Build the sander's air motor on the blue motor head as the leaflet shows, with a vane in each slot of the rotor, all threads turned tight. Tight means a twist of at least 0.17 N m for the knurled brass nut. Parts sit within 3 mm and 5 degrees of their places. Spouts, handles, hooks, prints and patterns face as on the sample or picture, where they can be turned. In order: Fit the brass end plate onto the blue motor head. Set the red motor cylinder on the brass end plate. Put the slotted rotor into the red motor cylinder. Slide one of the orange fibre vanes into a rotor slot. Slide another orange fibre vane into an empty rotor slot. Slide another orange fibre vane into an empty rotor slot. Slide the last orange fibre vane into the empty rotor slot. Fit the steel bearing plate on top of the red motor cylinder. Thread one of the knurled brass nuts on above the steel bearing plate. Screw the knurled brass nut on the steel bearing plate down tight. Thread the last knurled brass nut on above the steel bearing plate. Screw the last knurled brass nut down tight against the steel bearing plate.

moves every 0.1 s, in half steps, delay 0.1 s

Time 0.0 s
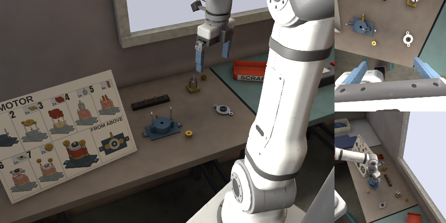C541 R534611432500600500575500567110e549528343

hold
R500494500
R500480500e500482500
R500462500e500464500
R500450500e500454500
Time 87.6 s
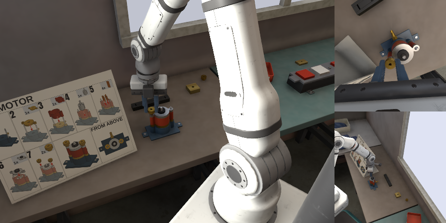C541 R485649423500600500599500487023e521521373

R501500498500618500500
R501500498500618500500
R500500500500616500500
R500500500500610500500
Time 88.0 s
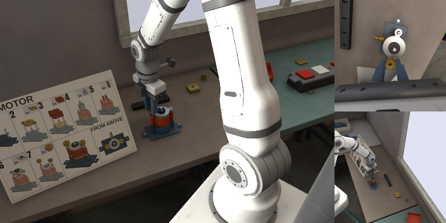C541 R485649423500600500557500418023e521521373

R500500500500572500500
hold
hold
hold
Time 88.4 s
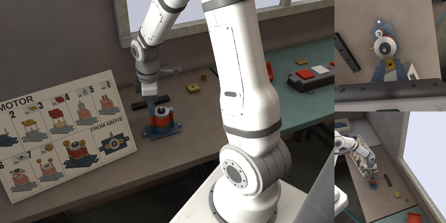C541 R485649423500600500508500400023e521522373

R500500500500494500510
R500500500500482500508
R500500500500446500500
R500500500500408500500
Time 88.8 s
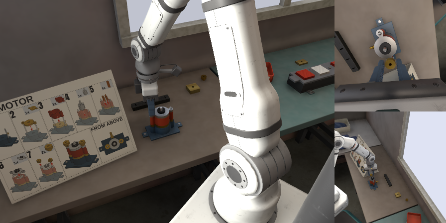C541 R485650423500600500514500401033e521522373

R500500500500388500500
R500500500500384500500
R500500500500382500500
R500500500500382500500
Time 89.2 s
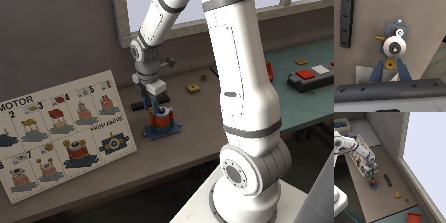C541 R485650423500600500575500434031e521522373

R501500498500382500500
R501500498500384500500
R500498500500384500500
R500498500498384499500
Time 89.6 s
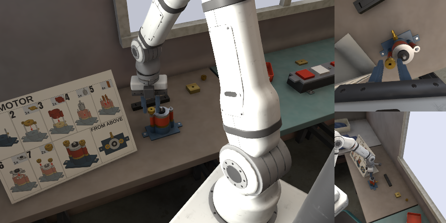C541 R485650423500600500599500511031e521521373

R500500500500382500500
R500500500500382500500
R500500500500382500500
R500500500500384500500
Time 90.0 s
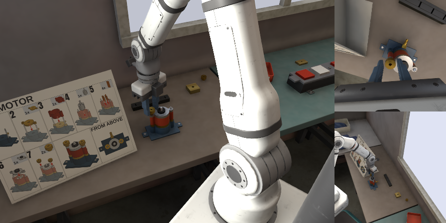C541 R485650423500600500559500581031e521522373

R500500500500384500500
R500500500500382500500
R500498500500382500500
R500500500500384500500
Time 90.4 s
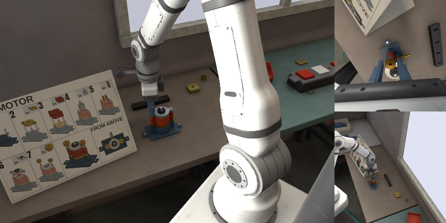C541 R485650423500600499480500598031e521522373

R500500500502384501500
R500500500502382501500
R500498500500382500500
R500500500500382500500
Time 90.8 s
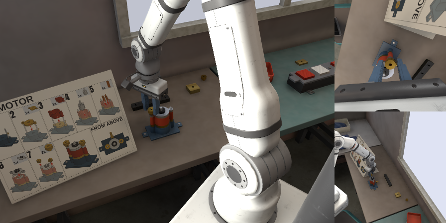C541 R485650423500600500414500552031e521521373

R500500500500384500500
R500500500500392500500
R500498500500430500500
R500500500500470500500
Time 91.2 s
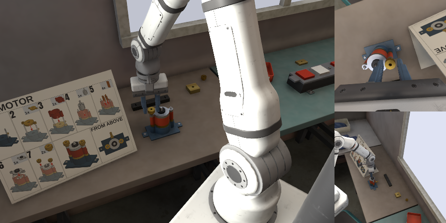C541 R485650423500600500404500474031e521522373

hold
hold
R500500500500508500468
R500500500500520500500
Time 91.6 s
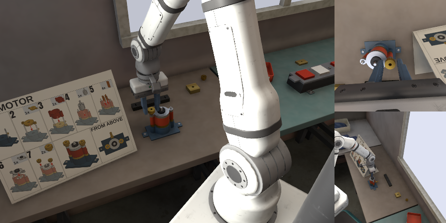C541 R485650423500600500408500461031e521522373

R500500500500554500500
R500500500500592500500
R500500500500612500500
R500498500500616500500
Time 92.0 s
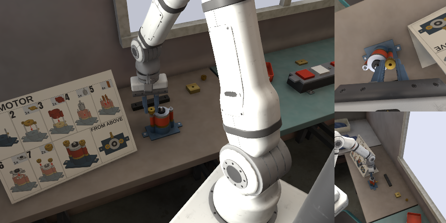C541 R485650423500600500400500496024e521522373

R500498500500618500500
R500500500500618500500
R500500500500618500500
R500500500500616500500
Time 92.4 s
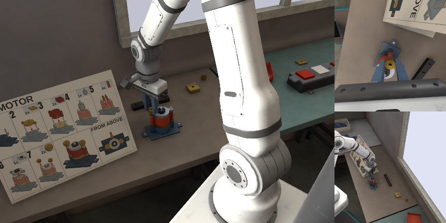C541 R485650423500600500430500571024e521522373

R500500500500616500500
R500500500500618500500
R500500500500618500500
R500500500500618500500
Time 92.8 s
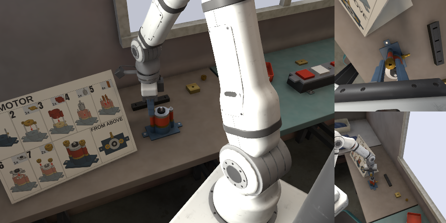C541 R485650423500600500505500600024e521522373

R500500500500616500500
R500500500500616500500
R500500500500618500500
R500500500500618500500
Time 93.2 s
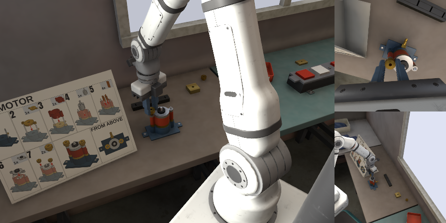C541 R485650423500600500577500564024e521522373

R500500500500618500500
R500500500500616500500
R500500500500616500500
R500498500500618500500
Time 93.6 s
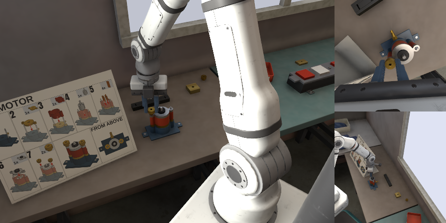C541 R485650423500600500599500487024e521522373

R500500500500618500500
R500500500500618500500
R500500500500616500500
R500500500500610500500
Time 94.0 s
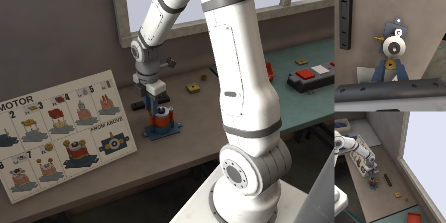C541 R485650423500600500557500418024e521522373

R500500500500572500500
hold
hold
R500498500500500500500
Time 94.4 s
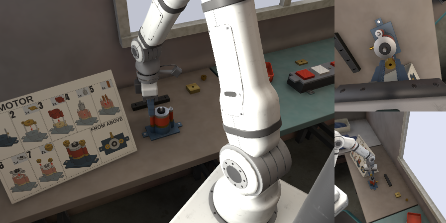C541 R485650423500600500508500400024e521522373

R500498500500500500510
R500498500500494500507
R500500500500482500500
R500500500500446500500
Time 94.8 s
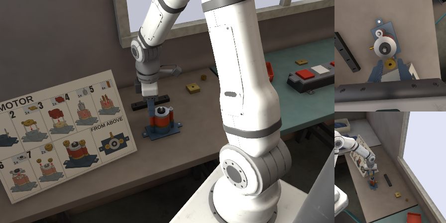C541 R485650423500600500511500401033e521522373

R500500500500408500500
R501500498500388500500
R501500498500384500500
R500500500500382500500
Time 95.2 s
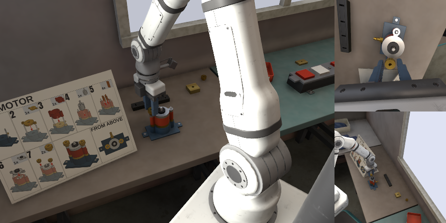C541 R485650423500600500568500427031e521522373

R500500500500382500500
R500500500500382500500
R500500500500384500500
R500498500500384500500
